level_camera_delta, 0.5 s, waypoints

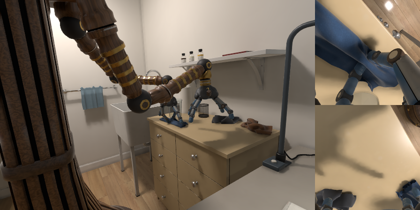R 267 250 860, 5 100 -8, -58 9 81, 195, tips 0 -136 159, 138 0 162, 0 138 161, -138 0 162. L 67 323 1128, 1 100 -1, -87 0 -49, 11, tips 0 15 179, 140 0 161, 0 -16 179, -141 0 161. Base. Camera 494, -1 18 98, 100 7 0

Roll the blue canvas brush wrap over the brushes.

R500500500t500500500i501500499m500500500r500500500 L500500500500500500489t500494497i500500500m500508496r498500498 B500500500
